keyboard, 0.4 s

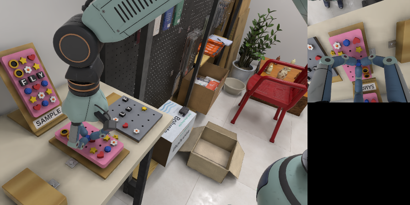R -103 408 361, 0 100 0, -97 0 -25, 12, tips 0 -14 131, 12 7 132, -12 7 132. Base. Camera 464, 9 60 79, 99 -15 0

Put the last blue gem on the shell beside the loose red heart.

> a1 f1 s6 x12
